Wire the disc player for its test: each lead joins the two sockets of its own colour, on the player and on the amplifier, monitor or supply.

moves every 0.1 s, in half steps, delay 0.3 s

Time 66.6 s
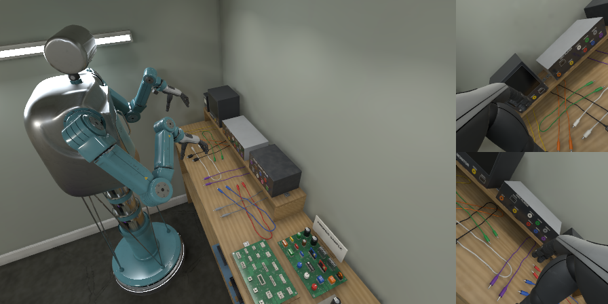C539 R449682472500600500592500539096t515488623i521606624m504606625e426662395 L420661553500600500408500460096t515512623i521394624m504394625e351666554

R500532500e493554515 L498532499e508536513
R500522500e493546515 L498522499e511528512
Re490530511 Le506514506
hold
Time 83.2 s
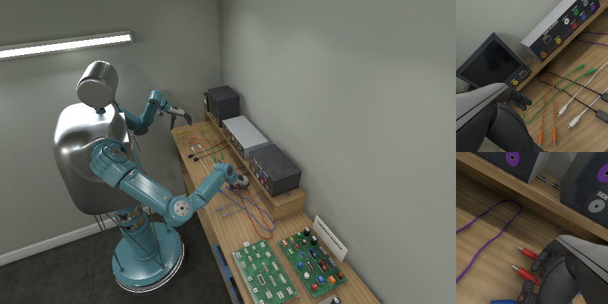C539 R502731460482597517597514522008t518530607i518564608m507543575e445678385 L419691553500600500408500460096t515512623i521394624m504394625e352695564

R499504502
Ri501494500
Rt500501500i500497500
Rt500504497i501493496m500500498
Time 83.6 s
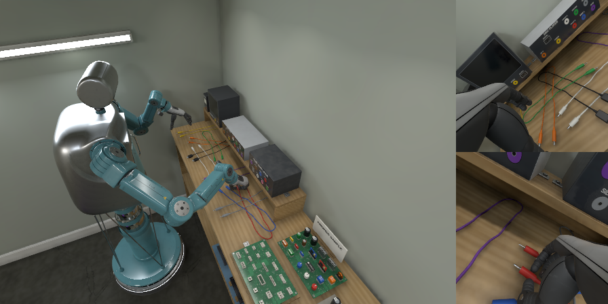C539 R501733460482597517597514522005t518533607i518561608m507543575e445679386 L419691553500600500408500460096t515512623i521394624m504394625e352695564

Rt502512492i503487491m500500497
Rt503518488i504482487m500500497
Ri504484489m500500497
Rt502517490i504483489m500500497
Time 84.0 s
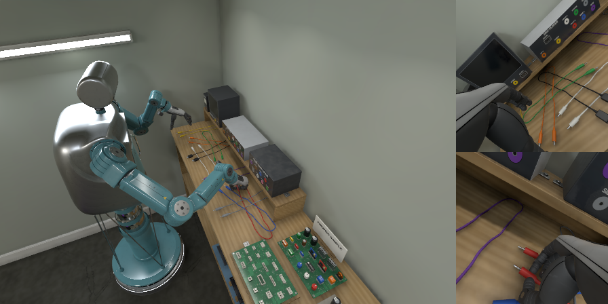C539 R501733460482597517597514522001t517535607i518557608m507543574e445679386 L419691553500600500408500460096t515512623i521394624m504394625e352695564

Rt501513493i503486492m500500497
Rt500509496i502490495m500500497
Rt500507497i502491496m500500497
Rm500500497
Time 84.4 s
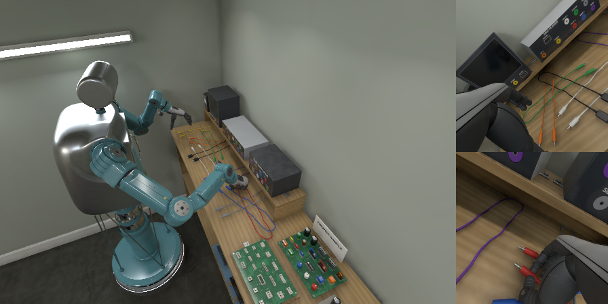C539 R501733460482597517596514522000t519536605i519556607m507543570e445679386 L419691553500600500408500460096t515512623i521394624m504394625e352695564

R498500499502502501500t500508496m500500497
R489488494501510503500
R479472487499520504500m500501498
R472450476498540508500
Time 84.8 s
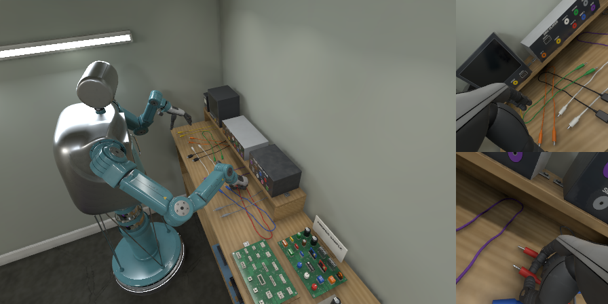C539 R501733460482597517597514522000t518536606i520556608m507543566e444679386 L419691553500600500408500460096t515512623i521394624m504394625e352695564

R474432462500558513500
R486410441501574517500t502509495i501490494m500501499
R500394418502584520500t502511493i501488492
R517384396506590519500t502513492i501486491e514456471
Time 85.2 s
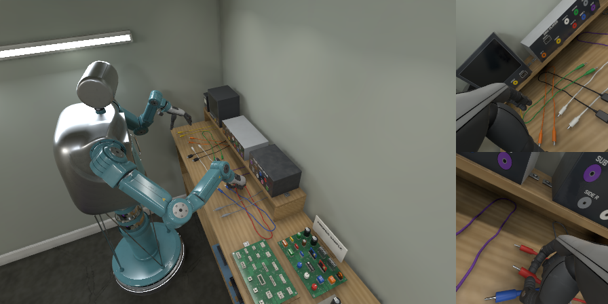C539 R497727457482596520598517507000t517536606i520556608m507544564e444679383 L419691553500600500408500460096t515512623i521394624m504394625e352695564

R529388385509590518500t502515491i501485490e514448464
R537410394510586516500t503517490i502483489e516438465
R534436416510578514500t503519488i503482487e515432467
R527466450510562509500e512444477
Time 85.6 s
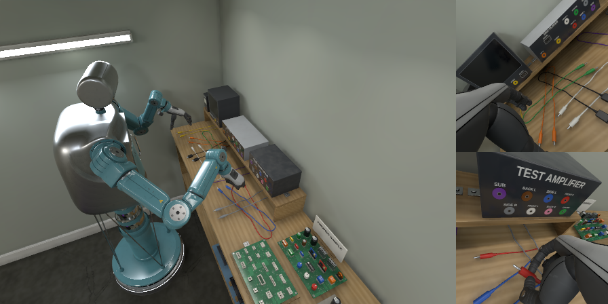C539 R497707442485593533583530454000t518536606i521556608m507545563e445673378 L419691553500600500408500460096t515512623i521394624m504394625e352695564

R518490476507546504500e509464490
R508502494503526503500e505484497
hold
hold
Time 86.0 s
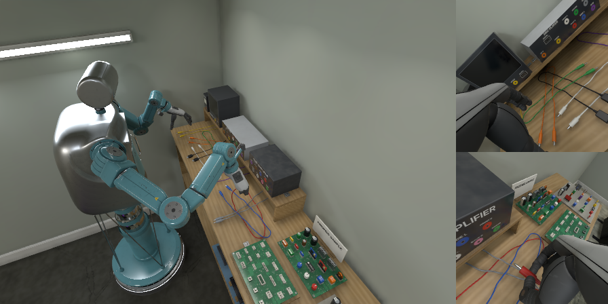C539 R504692425499589545544541420000t518536605i519556608m507545563e447660371 L419691553500600500408500460096t515512623i521394624m504394625e352696564

hold
hold
R513500504499498502500
R530502510499496504500
R545502517499494504500
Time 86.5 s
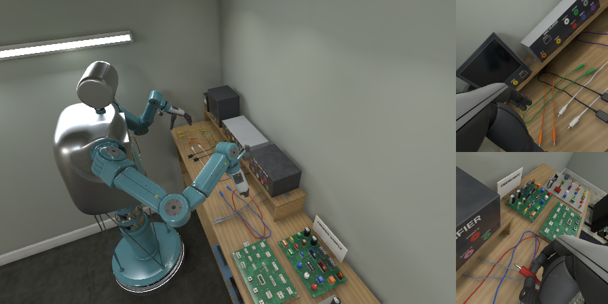C539 R505693424503589546534543416000t518536606i519556608m507545563e448658371 L419691553500600500408500460096t515512623i521394624m504394625e353696564

R554502522497494503500t502517490i503483488
R552500521t502514492i503486490m500500499
R544500519t502516491i503484489
R526500511500500500500t502518489i503482487
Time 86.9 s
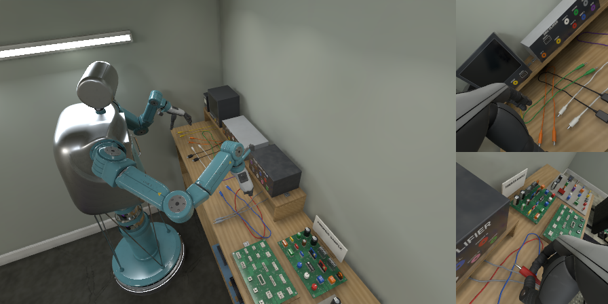C539 R510693426499589546536543417000t518536606i519556608m507545563e451658376 L419691553500600500408500460096t515512623i521394624m504394625e353696564

Rt502514492i503485490
Rt501510495i502489493m500501499
Rt501507496i501491494
R500500500
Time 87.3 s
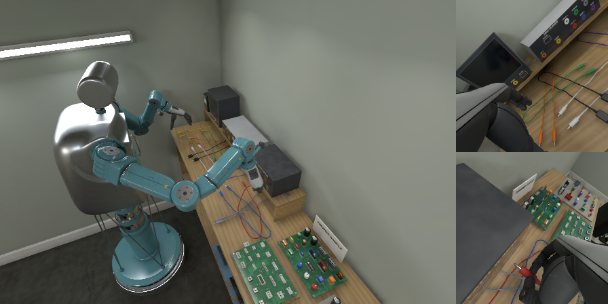C539 R519693430497589545536543417000t518536606i519556608m507545562e455657385 L419691553500600500408500460096t515512623i521394624m504394625e353696564

R502500501t501508496m500499501
R509498505
R516498507
R516500507
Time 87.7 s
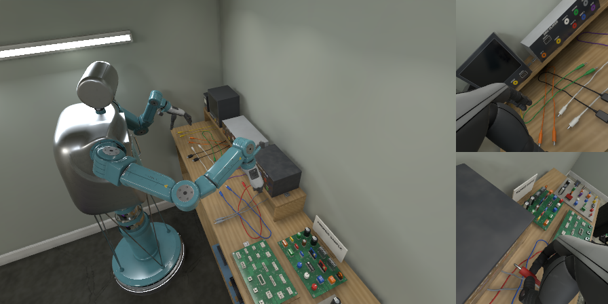C539 R519693430498589545536542417001t518535606i519556608m507546561e455657385 L419691553500600500408500460096t515512623i521394624m504394625e353696564

R515500505501500498500
R513500504
R511500506
hold
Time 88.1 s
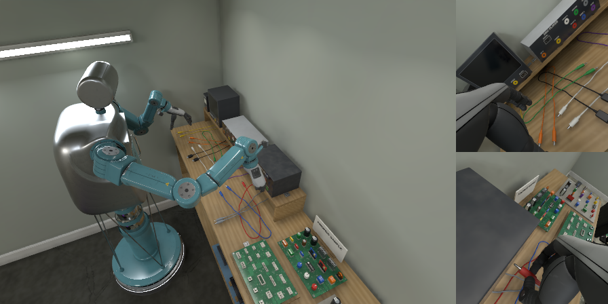C539 R522693431497589545536543417000t518535606i519556608m507545562e456656388 L419691553500600500408500460096t515512623i521394624m504394625e353696564

hold
R502500501t501511495i502489493
R504500501t502514493i503487491
R505498504t502515492i503485490
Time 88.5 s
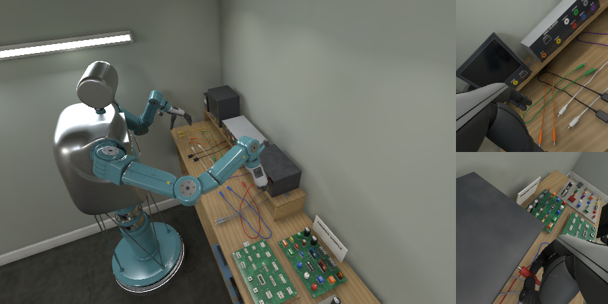C539 R524693432498589545537543417000t518535606i519556608m507545562e457656389 L419691553500600500408500460096t515512623i521394624m504394625e353696564

R506496506500500500500t502517490i500483487
R507498504t503519489i503481486
hold
hold
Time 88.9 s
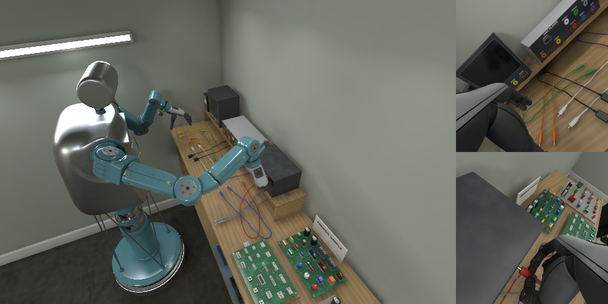C539 R524693432498589545536543417000t517536606i520556608m507545562e457656390 L419691553500600500408500460096t515512623i521394624m504394625e353696564

hold
R496500499
R489502496
R481502494t503517491i503483488
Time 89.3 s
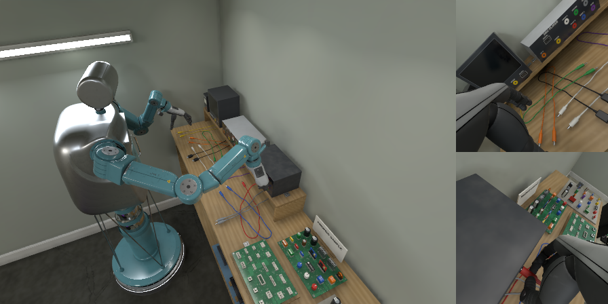C539 R525693432498589545536542417000t517536605i519556608m507545562e458655391 L419691553500600500408500460096t515512623i521394624m504394625e353696564

R476500490t503517490i504482487
R478500491i504483488
R482500492t502513493i503486491m500501499
R489502494t501509496i502490494
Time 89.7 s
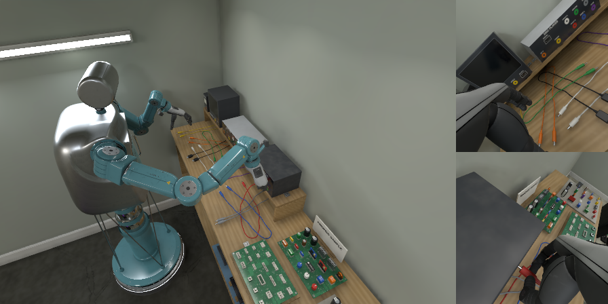C539 R523693432498589545536542417000t518536606i519556608m507545562e457656389 L420691553500600500408500460096t515512623i521394624m504394625e353696564

Rt501507497i502491495
hold
Rm500499501
hold
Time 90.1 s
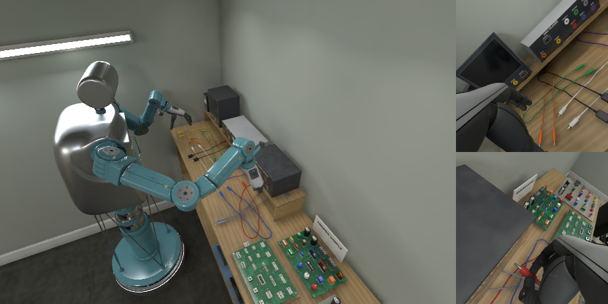C539 R519693430499589545536542417000t519536606i519556608m507546562e455657385 L419691553500600500408500460096t515512623i521394624m504394625e353696564

R504498501499500502500
R513500504498498508500
R519500506494498511500
R516500507
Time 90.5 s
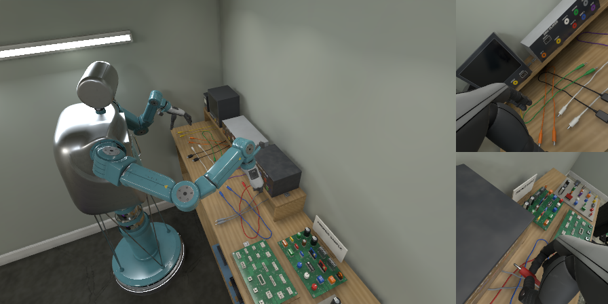C539 R519693430498589545536542417000t519535606i519556608m507545562e455657385 L419691553500600500408500460096t515512623i521394624m504394625e353696564

R511498506
R511500504
R511500504
R507500504t501509496i501490494
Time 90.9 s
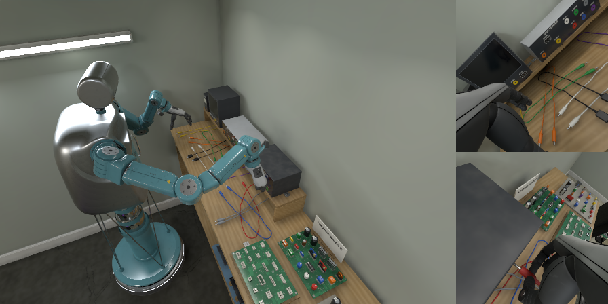C539 R522693431493590543535542416000t519535606i519556608m507545562e458655391 L419691553500600500408500460096t515512623i521394624m504394625e353696564

Rt503511495i502488492
Rt503513493i503486490
Rt503515492i503485489
Rt503517490i504483487
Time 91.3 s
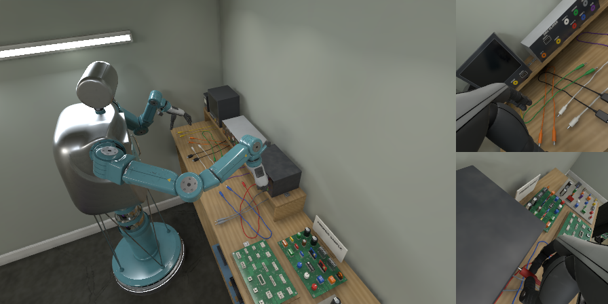C539 R523693431493590543535542416000t517535606i519556608m507545562e458654392 L419691553500600500408500460096t515512623i521394624m504394625e353696564

R503500503t504518489i505482486
R496500499t504519489i504481486
R487502496
R478502491t503518490i504482487
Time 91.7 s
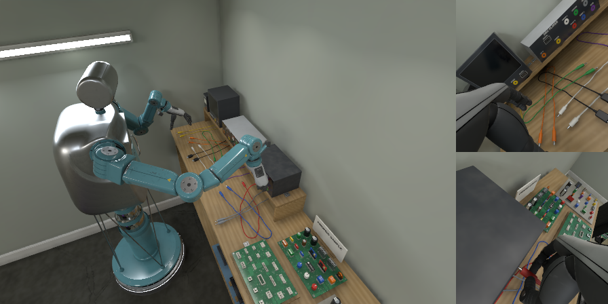C539 R523693431493590543535542416000t517536606i519556608m507545562e458654392 L419691553500600500408500460096t515512623i521394624m504394625e353696564

R476500490t502514493i503485490e490502472
R484500493t501510495i502489492m500501499
Rt501507497i501491494
Ri501491494
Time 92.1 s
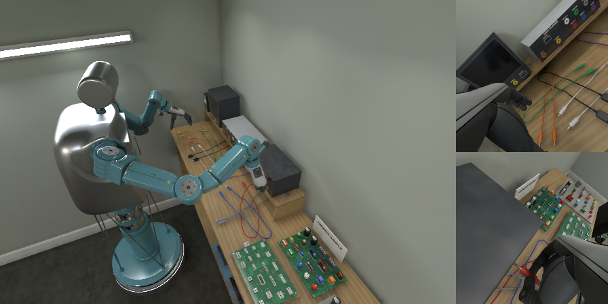C539 R521693431494590543535542416000t518536606i519555608m507545562e457656389 L419691553500600500408500460096t515512623i521394624m504394625e353696564

hold
hold
R510498503506496487500
R518498508512494477500m500499501
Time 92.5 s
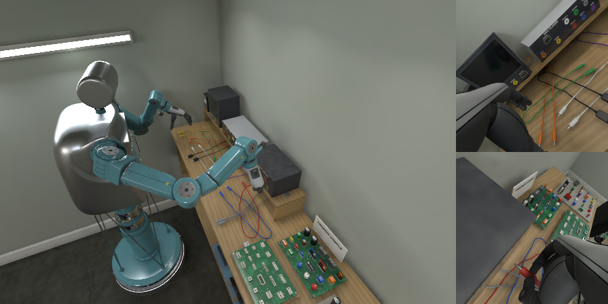C539 R519693430493590543535542416000t518535606i519556608m507546561e456656387 L419691553500600500408500460096t515512623i521394624m504394625e352695564

R519498506509496480500
R515500505
R513500506
R511500506
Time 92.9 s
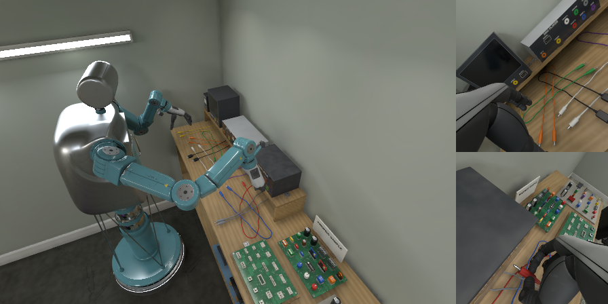C539 R521693431500589546540542419000t518535606i521555608m507546562e455657384 L419691553500600500408500460096t515512623i521394624m504394625e352695564

R508498502t503509496i500490493
Rt504511495i500488492
Rt504514493i499486490
Rt504516491i498485489
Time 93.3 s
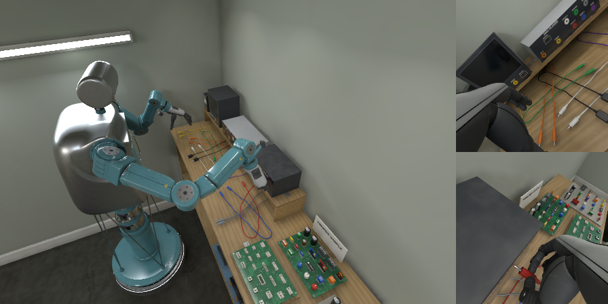C539 R523693431503588547542542419000t517535606i521555608m507545562e455657385 L419691553500600500408500460096t515512623i521394624m504394625e352695564

Rt505518490i502483487
Rt506519489i504482486
R504500501
R506500502
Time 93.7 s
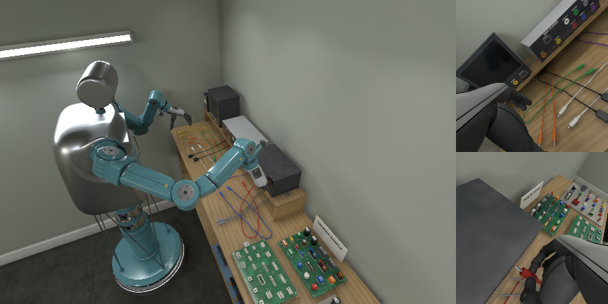C539 R524693432503588547542542420000t517536606i520556608m507545562e455657385 L419691553500600500408500460096t515512623i521394624m504394625e352695564

R507498504i504482487
R507498504
hold
hold
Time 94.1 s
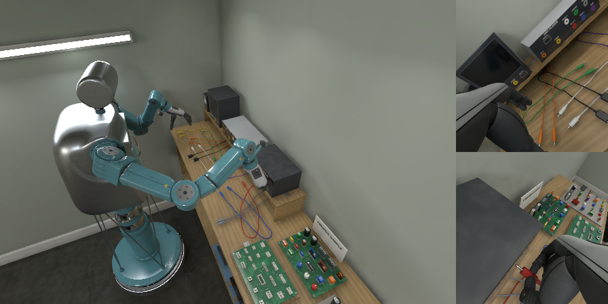C539 R524693432503588547542542420000t517536605i519556608m507545562e455657385 L419691553500600500408500460096t515512623i521394624m504394625e352695564

R498500499
R489500496
R480502491
R476500490t503517491i504483488
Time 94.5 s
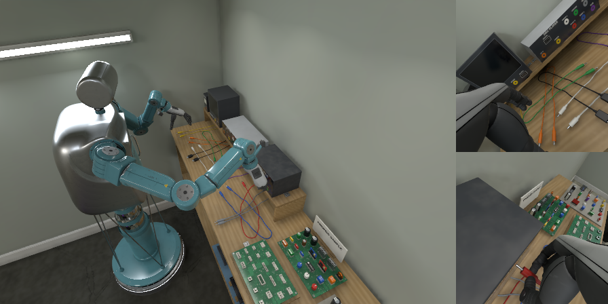C539 R524693432503588547542542419000t517536605i519556608m507545562e455657386 L419690553500600500408500460096t515512623i521394624m504394625e352695564

R482500492t501513494i503487491m500501499
Rt500509497i502490494
Rt500507497i502492495
hold
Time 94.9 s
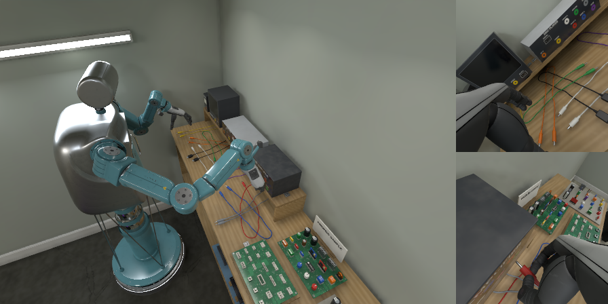C539 R520693431503588547542542420000t520536606i519555608m507545562e454658382 L419691553500600500408500460096t515512623i521394624m504394625e352695564

Rm500499501
R500500500499498502500
R508500502496488511500
R517500506491478522500
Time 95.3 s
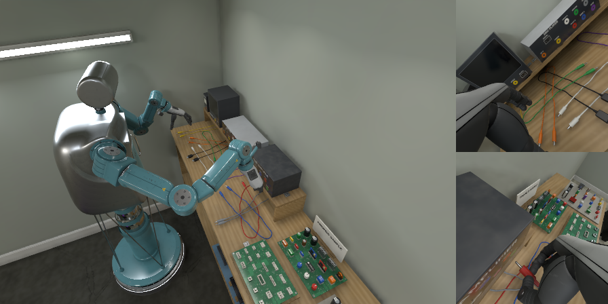C539 R519693430503588547542542419001t520535606i520556608m507546561e453658381 L419691553500600500408500460096t515512623i521394624m504394625e352695564

R521498507491480520500
R515498507t501509496i501490494
R511500504t501508496i501491494
R511500504t500508496
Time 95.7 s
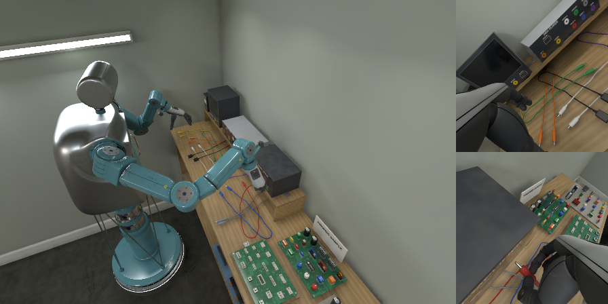C539 R520693430492589544545543422000t520535606i520556608m507545562e456656386 L419691553500600500408500460096t515512623i521394624m504394625e352695564

R510500503
Rt501510495i500489492
Rt503512494i501487491
Rt503514492i501485489
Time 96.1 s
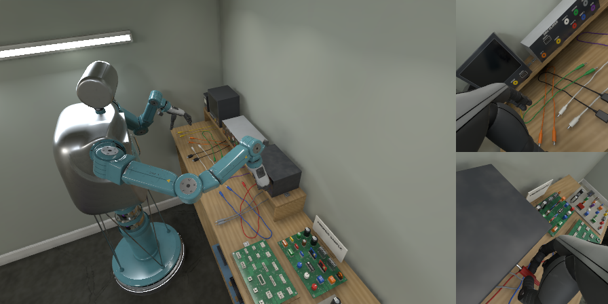C539 R523693431486590542546544423000t519535606i521555608m507545562e458654391 L419691553500600500408500460096t515512623i521394624m504394625e352695564

Rt504516491i502484488
Rt504518490i504483487
R498502499t504519489i504482486
R493502496
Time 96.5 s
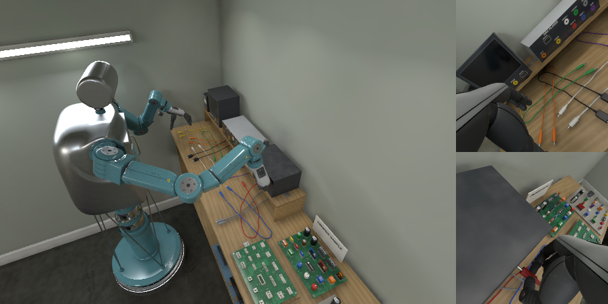C539 R523693431486590542546543423000t518535606i519555608m507545562e458654391 L419691553500600500408500460096t515512623i521394624m504394625e352695564

R484502491
R475500488t503516491i504484488
R478500491t502512494i503487491m500501499
Rt501508497i502491494
